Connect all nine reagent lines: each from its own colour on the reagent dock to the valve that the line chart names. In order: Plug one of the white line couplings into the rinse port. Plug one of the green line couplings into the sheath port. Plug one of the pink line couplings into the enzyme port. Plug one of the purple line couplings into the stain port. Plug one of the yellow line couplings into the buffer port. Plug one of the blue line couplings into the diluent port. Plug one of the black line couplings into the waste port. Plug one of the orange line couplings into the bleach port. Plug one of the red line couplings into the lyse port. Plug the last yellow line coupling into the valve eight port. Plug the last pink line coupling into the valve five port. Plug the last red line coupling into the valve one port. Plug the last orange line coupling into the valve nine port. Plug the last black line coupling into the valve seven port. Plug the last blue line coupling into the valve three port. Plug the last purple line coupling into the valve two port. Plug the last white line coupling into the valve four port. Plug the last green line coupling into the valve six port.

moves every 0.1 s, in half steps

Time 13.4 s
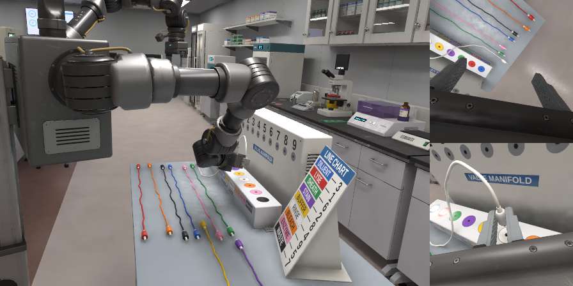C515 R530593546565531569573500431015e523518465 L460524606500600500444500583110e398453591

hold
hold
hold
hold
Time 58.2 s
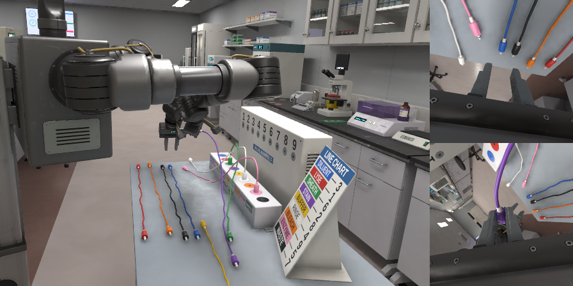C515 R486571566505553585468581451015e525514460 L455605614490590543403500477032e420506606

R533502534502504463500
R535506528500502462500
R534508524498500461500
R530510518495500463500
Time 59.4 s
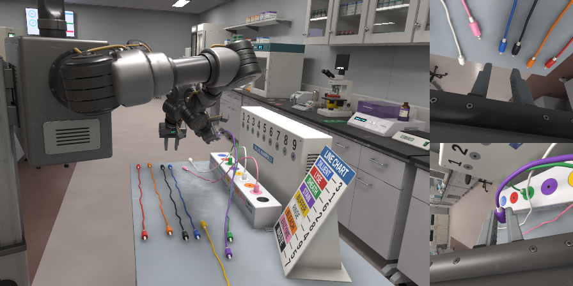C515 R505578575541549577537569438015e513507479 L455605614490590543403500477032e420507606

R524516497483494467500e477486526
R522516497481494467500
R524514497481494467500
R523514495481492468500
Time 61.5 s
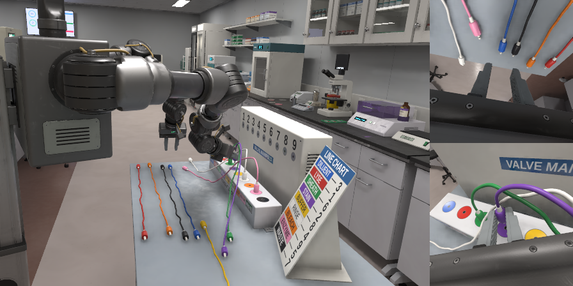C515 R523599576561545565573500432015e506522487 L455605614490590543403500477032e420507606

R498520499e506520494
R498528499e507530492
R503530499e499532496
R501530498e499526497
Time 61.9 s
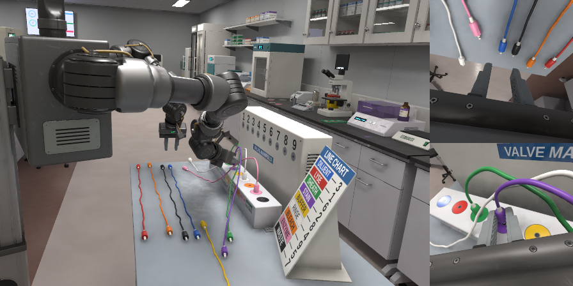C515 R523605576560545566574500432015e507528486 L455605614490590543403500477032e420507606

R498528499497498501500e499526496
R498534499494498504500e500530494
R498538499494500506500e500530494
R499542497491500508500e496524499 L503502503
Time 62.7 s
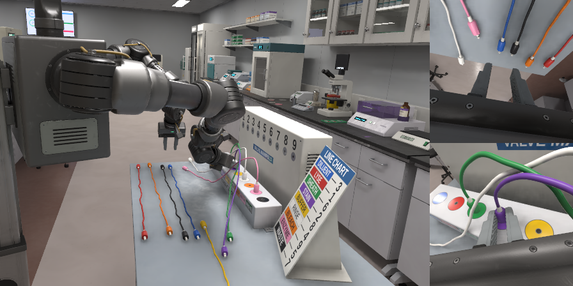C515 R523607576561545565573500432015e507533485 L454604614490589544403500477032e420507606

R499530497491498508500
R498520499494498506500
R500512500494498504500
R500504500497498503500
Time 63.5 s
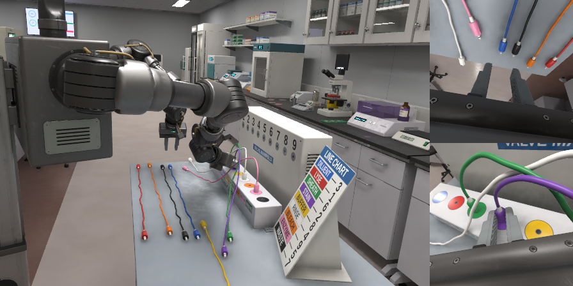C515 R523607576560546565574500433015e508532485 L455605614489590543403500477032e420506606

hold
R498498499
hold
hold
hold
R500498500500500500500
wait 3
R500500500500500500517
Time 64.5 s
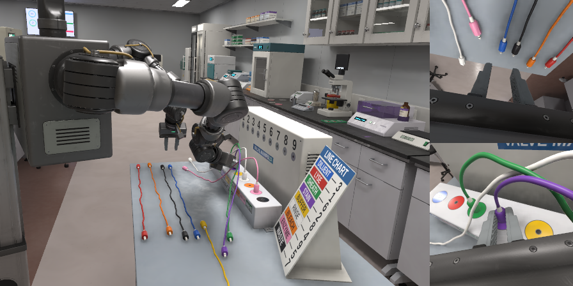C515 R523607576560546565574499433015e507532485 L455605614490590543403500477032e420506606

hold
hold
R498500499
hold
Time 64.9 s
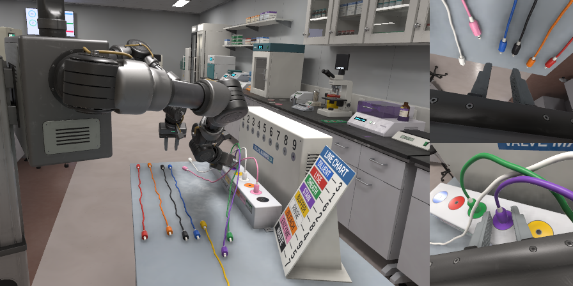C515 R523607576560546565574499433032e507532485 L455605614490590543403500477032e420506606

hold
R499500497
R494494492
R487484483503500499500
R476476471500500500500
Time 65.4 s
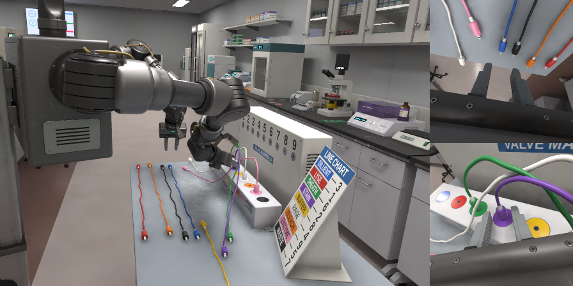C515 R521605574560546566574500433032e509531484 L455605614490590543403500477032e420506606

R464474461497500503500
R458474455491500508500
R456474454486500512500
R459478459481500519500
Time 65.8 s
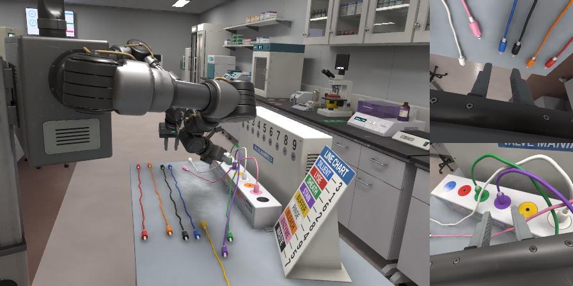C515 R512599565556555562574500433032e514531478 L455605614490590543403500477032e420506606

R463482465477500524500
R464488474481502527500
R465490486488504530500
R461496502498504533500
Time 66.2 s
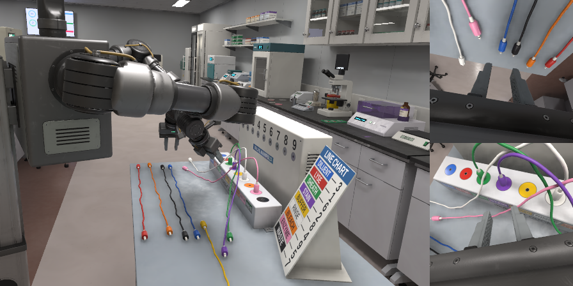C515 R504596560544571555573508432032e514533476 L455605614490590543403500477032e420506606

R462500513505504535500
R465500516509506537500
R468498515510506535500
R471494505509510537500
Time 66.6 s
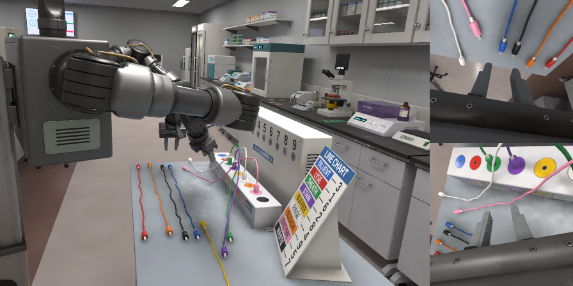C515 R497596563527577558564530430032e515536474 L455605614490590543403500477032e420506606

R477490493505512535500
R485484482503514535500
R490484473501516534500
R492484466501518534500
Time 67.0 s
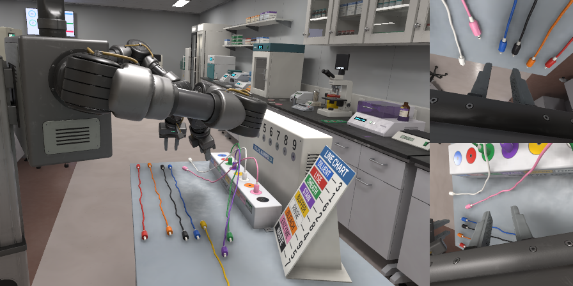C515 R494593559513581558546547424032e518538469 L455605614490590543403500477032e420506606

R494484460499518535500
R497484451496520532500
R501486439494522532500e525486456
R503490432493522529500e530474447
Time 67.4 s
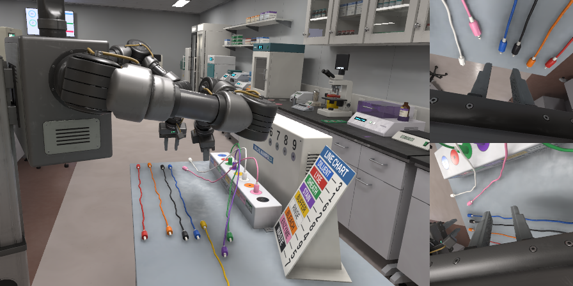C515 R493590548501584554521553418032e523537460 L455605614490590543403500477032e420507606

R507490427493524529500e530474440
R508490423493524529500e527476435
R508490423491524529500e526472433
R506490424491524529500e522476432
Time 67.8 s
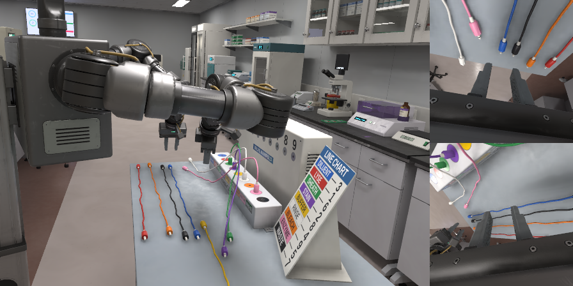C515 R495588532493586550494550414032e529532446 L455605614490590543403500477032e420506606

R501490425490524530500e520486427
R498490428491524529500e514498431
R493490432491526529500e510500436
R487494437493526529500
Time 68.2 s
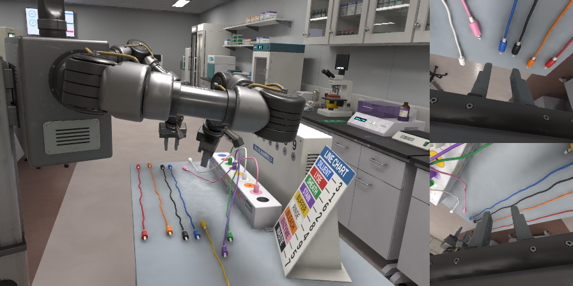C515 R494586516483587547468540414032e532530432 L455605614490590543403500477032e420507606

R484492438493524529500
R484492440491524527500
R484494440491526527500
R483496442491526527500
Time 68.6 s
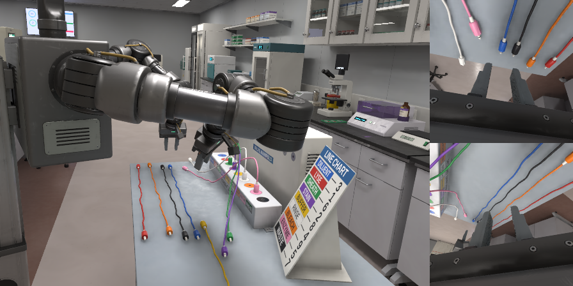C515 R491584503475585547445527421032e533531418 L455605614490590543403500477032e420507606

R485498444491526527500
R486508453492528525500
R488518460491528522500
R490528467489530520500
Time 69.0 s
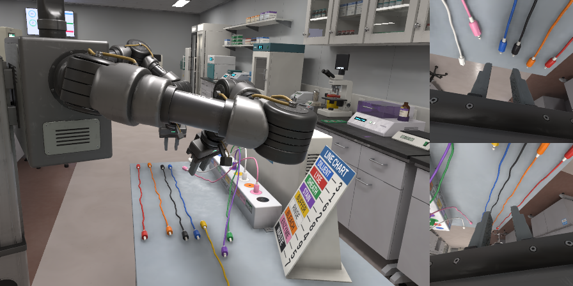C515 R488587494470583547426511433032e531534406 L455605614490590543403500477032e420507606

R492538472488532517500
R500548475487534513500
R508556475489534509500
R519566473489534503500
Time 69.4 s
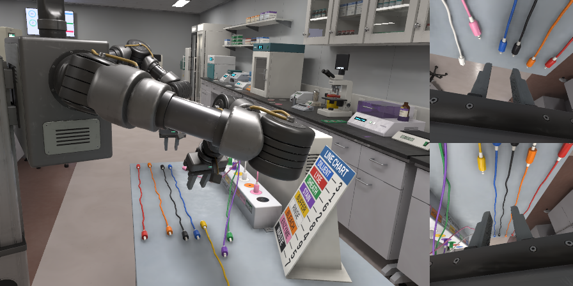C515 R489598488475585547411499454032e529540400 L455605614490590543403500477032e420507606

R528572473489534496500
R529570476489532494500
R528564480489528494500
R521546486493520496500
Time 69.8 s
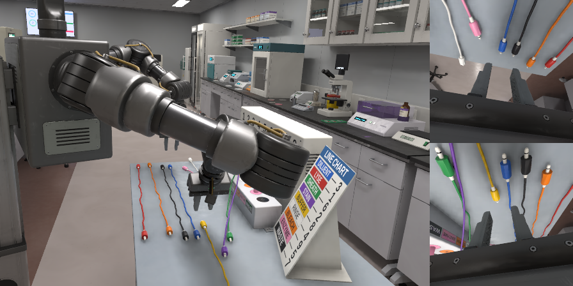C515 R494611484487589544404499473032e526547396 L455605614490590543403500477032e420507606

R511528491497512497500
R504514493499506497500
hold
hold
R501498503
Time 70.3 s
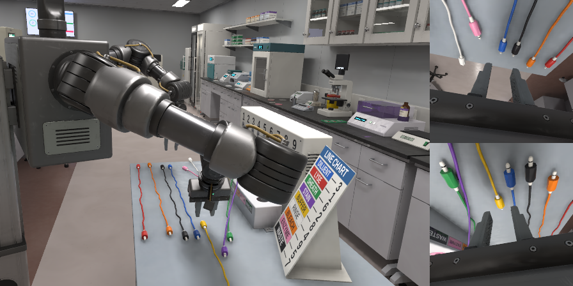C515 R496615482491589544402500479032e525549395 L455605614490590543403500477032e420507606

R501500503
R500510506
R501520511500498500500
R501534515500496500500
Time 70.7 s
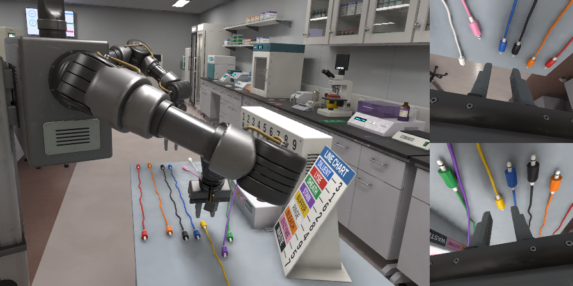C515 R496617484490589544402500478032e524550396 L455605614490590543403500477032e420507606

R499544521502496501500
R497542522
R496536518500498500500
R496524511
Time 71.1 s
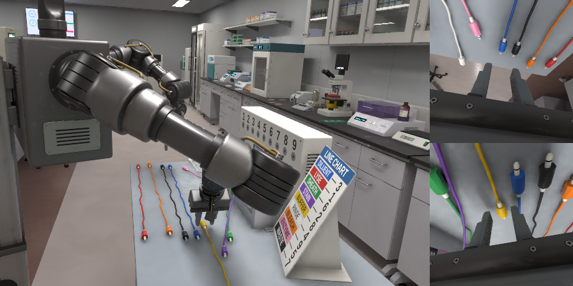C515 R496626488489589544403500476032e523557399 L455605614490590543403500477032e420507606

R498514508
R499506504
hold
hold
R500500500500500500468
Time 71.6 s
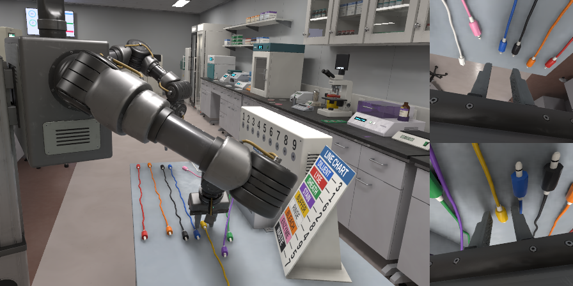C515 R495628489489589544403500475032e522558400 L455605614490590543403500477032e420507606

hold
hold
hold
hold
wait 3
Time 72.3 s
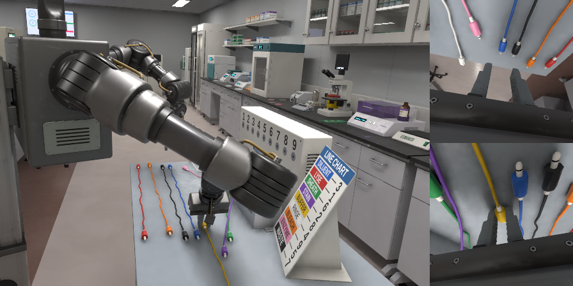C515 R495628489489589544403500475015e522558400 L455605614490590543403500477032e420507606

R499492496
R501480492
R504460489501500498500
R507440485499498496500
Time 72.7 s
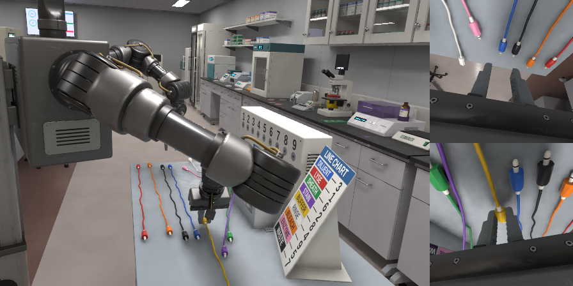C515 R496622487490589544403501475015e523555399 L455605614489590543403500477032e420507606

R506422487498492493500
R504410493496488488500
R506400502495484484500e536410545
R506394508494482481500e537382561
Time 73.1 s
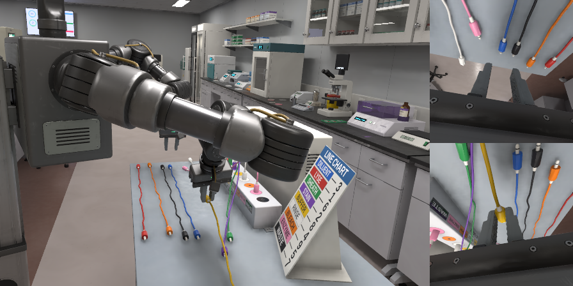C515 R497602486495591541406510466015e529541403 L455605614489590543403500477032e420507606

R505394510492480479500e535358560
R507400511492480479500e519350559 Le500500500
R509416518493480477500e505358561
R511436525493478477500e495382561
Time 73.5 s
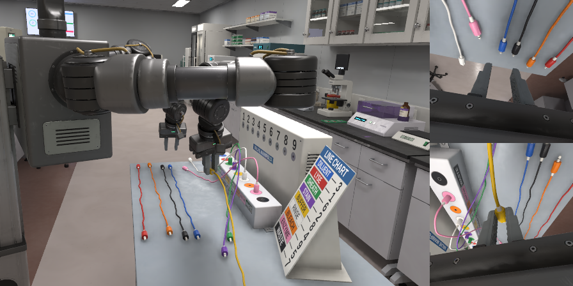C515 R499583489505593537415523452015e533511416 L455605614489590543403500477032e420507606

R512462533494476475500e491416566
R516480541494476475500e484434575
R519494546492476472500e483442579
R520496549492474472500e479454577
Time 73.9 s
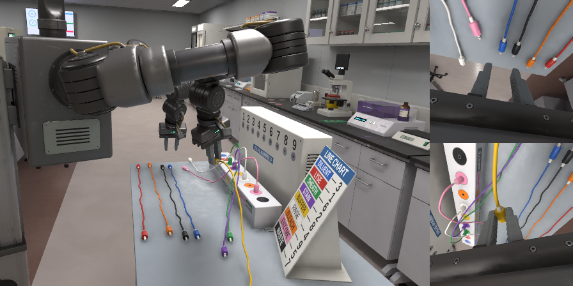C515 R502579498516593533431535437015e530496431 L455605614489590543403500477032e420507606

R519498550493474470500e482470574
R520498549495474471500e477474570
R519498546494476473500e474470567
R518498548494476473500e473478565
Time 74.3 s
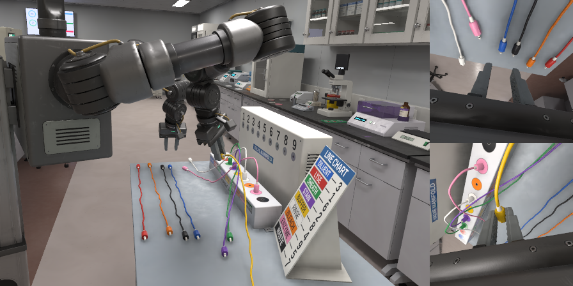C515 R507578508529590533452543424015e526489446 L455605614490590543403500477032e420506606

R517498550494476473500
R517498550492474472500
R518496548493474470500
R518498548495474471500e470488553
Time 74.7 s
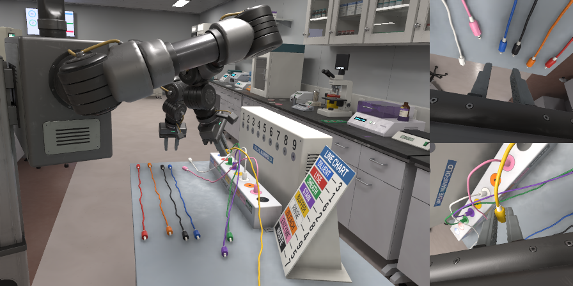C515 R511578519541584535478546414015e521488459 L455605614490590543403500477032e420506606

R518498548494476473500e466478552
R517496550494476473500e470488547
R515496549494476473500e476502543
R515498549494476473500e479508537
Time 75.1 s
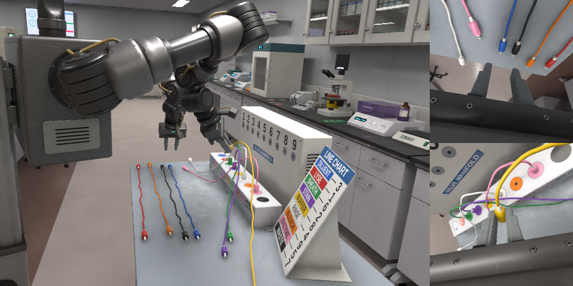C515 R514578530550577539503544410015e514486469 L455605614490590543403500477032e420506606

R517496550492474472500
R517496550493474470500e489520528
R515496549495474471500
R515496549494476473500
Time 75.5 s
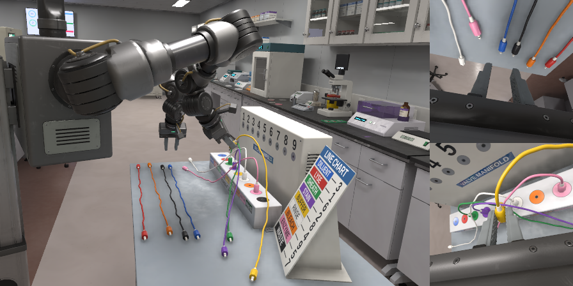C515 R518577541557568546529536411015e511489475 L455605614490590543403500477032e420506606

R515496551494476473500
R515498549494474473500
R514504542494474473500
R510512535494474473500
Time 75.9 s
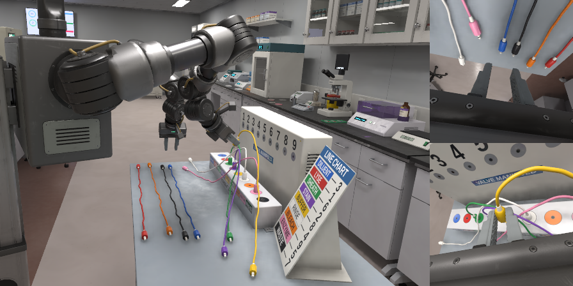C515 R521577551561558554551523417015e509493479 L455605614490590543403500477032e420506606

R508524528494476473500
R505532523494476473500e503536509
R505538518494476475500e513544500
R505542516495478477500e520550492
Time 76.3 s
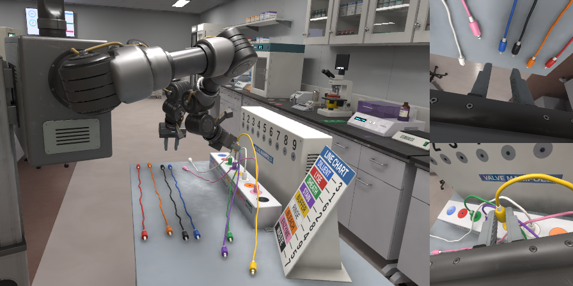C515 R522583556561550561566510426015e510500481 L455605614490590543403500477032e420506606

R510546516495482482500e523556488
R511548516498488487500e516554489
R515548518498494493500e511552491
R515544518e506546494
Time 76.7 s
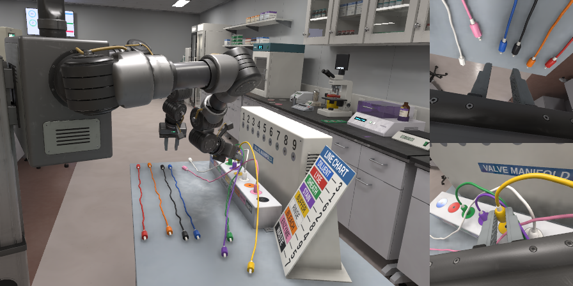C515 R526595560561545565573500432015e513512480 L455605614490590543403500477032e420506606

R510534514500498500500e506536494
R506520508e506522496
R503510503
hold
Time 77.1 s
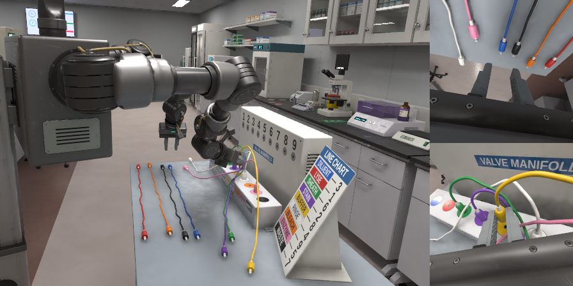C515 R527599561560545566574500432015e514517479 L455605614490590543403500477032e420506606

hold
hold
hold
hold
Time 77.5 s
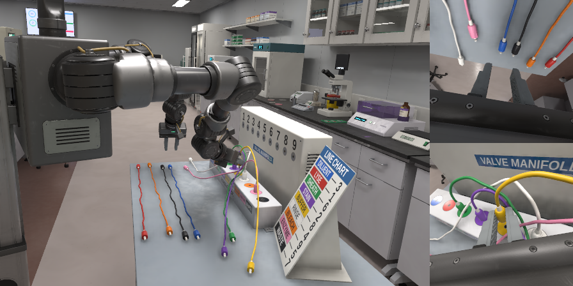C515 R527599561560545566574500432015e514517479 L455605614490590543403500477032e420506606

hold
hold
R500508500
R502518501e503520497
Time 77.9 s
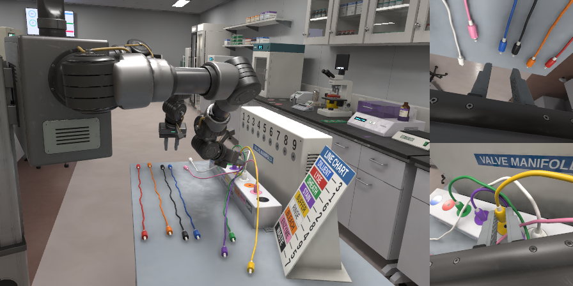C515 R527599561560545566574500432015e514518479 L455605614490590543403500477032e420506606

R502528501e506536489
R502530501e508538488
R501530498498500499500e502534492
R499530497e502530494
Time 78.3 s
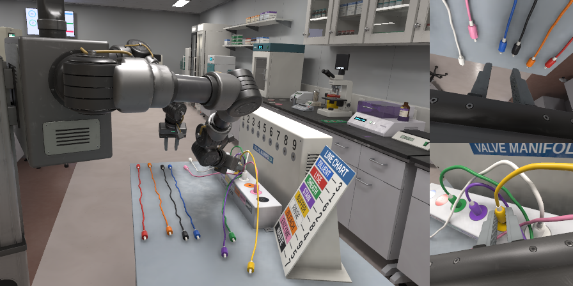C515 R527605562561545565573500432015e515525477 L455604614490590543403500477032e420507606

R500534500497500503500e499526497
R500538500494500506500e502528492
R500542500491498508500e504532489
R500540500491498508500e503526490
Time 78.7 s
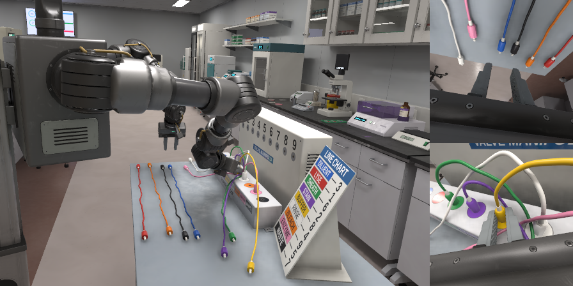C515 R527608562561545565573500432015e515529476 L454604614490589543403500477032e420506606

hold
hold
hold
hold
R500530500491498508500
